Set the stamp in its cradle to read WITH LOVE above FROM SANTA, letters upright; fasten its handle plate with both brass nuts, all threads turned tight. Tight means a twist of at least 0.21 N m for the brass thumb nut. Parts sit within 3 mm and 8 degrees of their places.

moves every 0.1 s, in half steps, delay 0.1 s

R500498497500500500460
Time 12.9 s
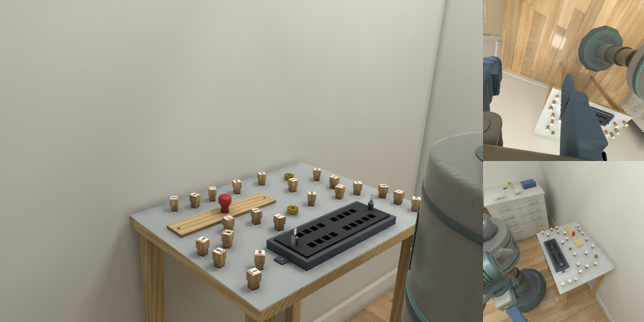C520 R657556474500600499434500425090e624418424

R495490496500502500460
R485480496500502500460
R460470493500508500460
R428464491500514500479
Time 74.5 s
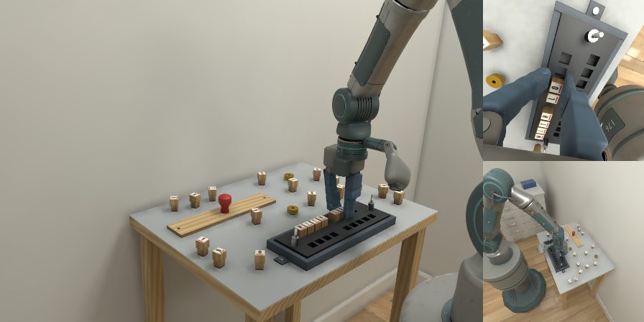C520 R561619484503600497569496428024e578480430

R500496497
R502492496
R502478496
R502466499503502500505
R506460505503516500500
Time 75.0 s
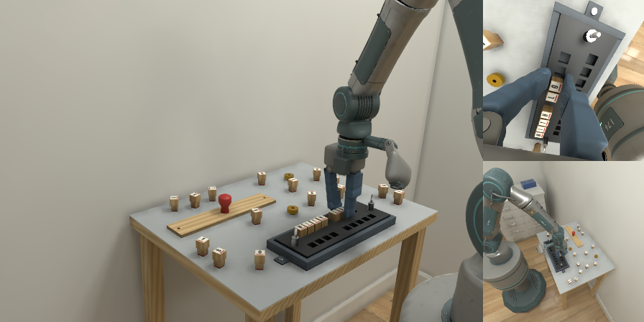C520 R561618484503600497569496428024e578479429

R516460511500534500500
R528466524500562500500
R538474534500588500500
R545482541500604500500
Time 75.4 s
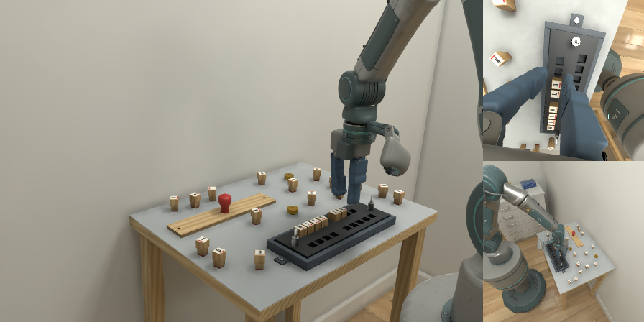C520 R564610487502600498549497413029e581477426

R548486541500610500500
R548488541502612499500
R548492541502610499500
R549494543502610499500
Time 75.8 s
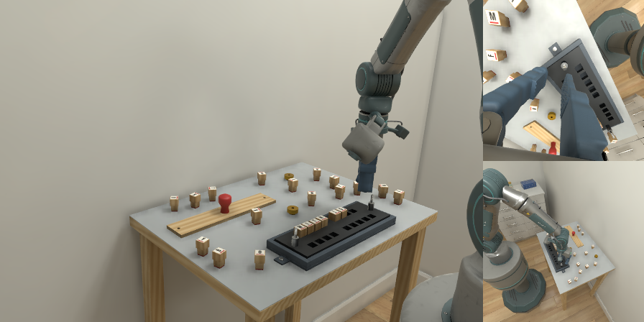C520 R574607496500600497473497404029e586478429

R549496543502610499500
R549498543502610499500
R548500541502610499500
R548500541503612498500
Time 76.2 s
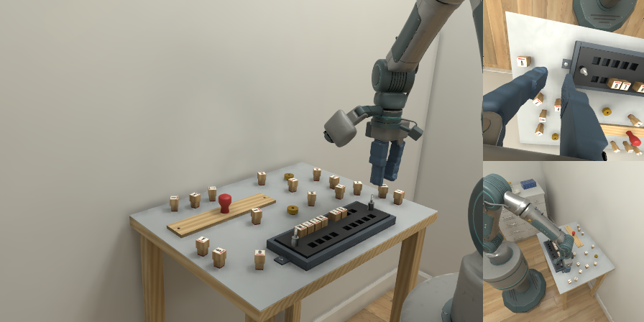C520 R584607506499600498412498453029e590481434

R548502541502610496500
R547504540500606497500
R543508538502598499500
R537512530502582499500
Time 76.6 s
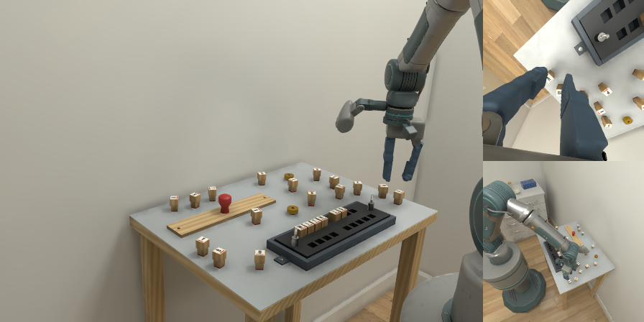C520 R594608515500600499405500530029e594485440

R527516523502562499500
R517518512502536499500
R506518505502514499500
R500512497
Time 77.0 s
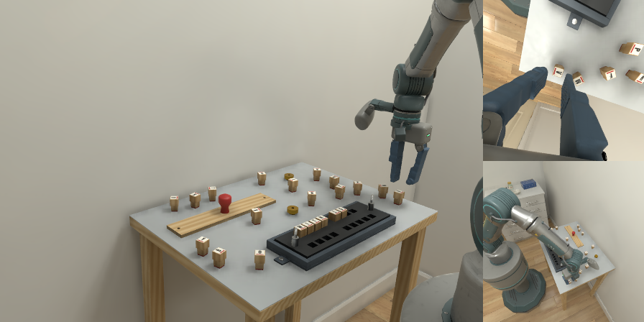C520 R600612521500600499429501570029e597489445

hold
hold
hold
hold
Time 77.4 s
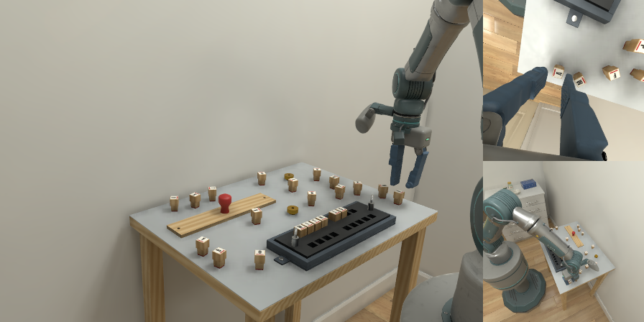C520 R600614520500600499430501571029e597490446

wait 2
R502508499
R500522500
R500530497
R502530496
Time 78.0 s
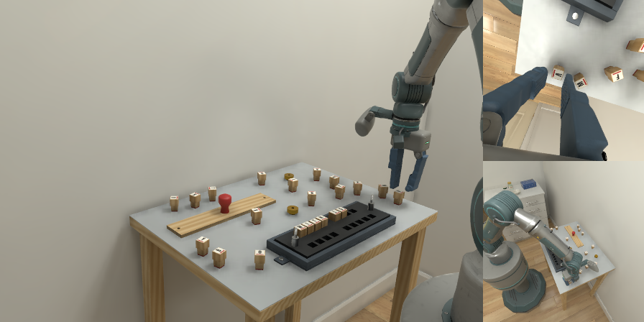C520 R600617521500600500430501571029e597491447

R504522495
R504512495
R501504494
hold
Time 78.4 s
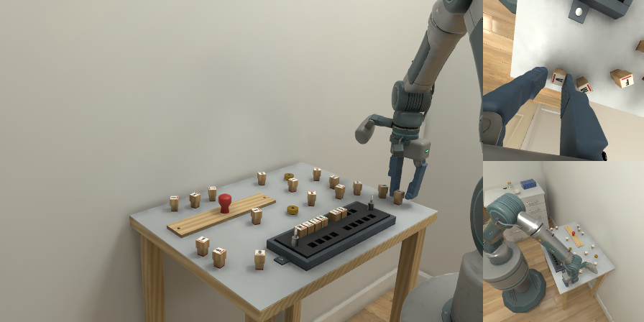C520 R601621520500600500430501571029e598493450

R500498497
R500498497500500500471
hold
hold
R500496497
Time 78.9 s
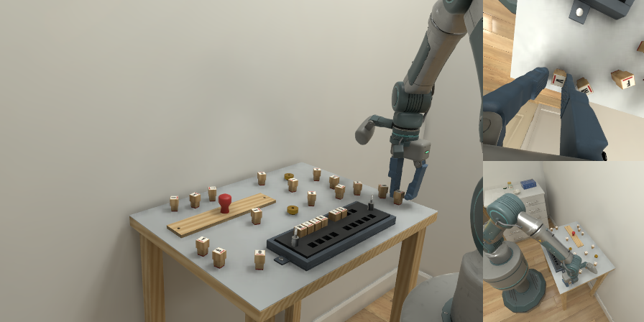C520 R601622520500600499430501571019e598493450

hold
hold
hold
R500482497
R500466497
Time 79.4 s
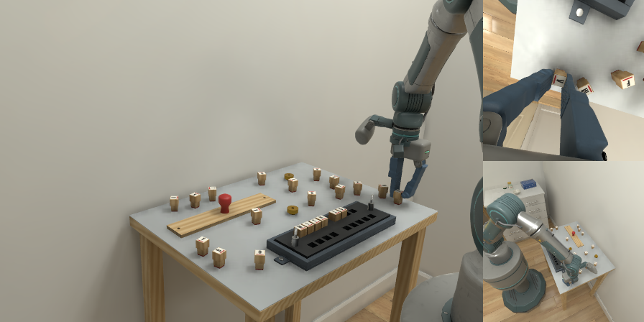C520 R601622520500600499430501571019e598493450

R498448497
R492438493
R469438475
R442448456501502502500
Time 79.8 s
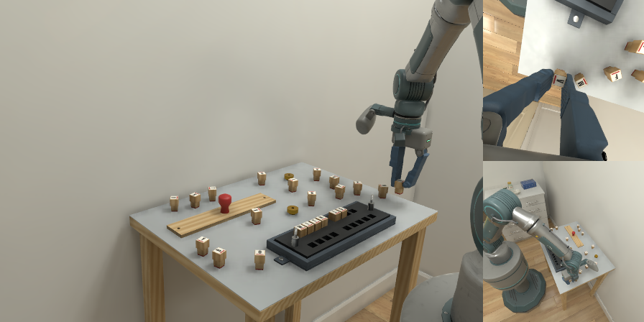C520 R600613520500600500430501571019e597489445

R416462438
R404474427501504502500
R397486425501504502500
R400496425500504503500
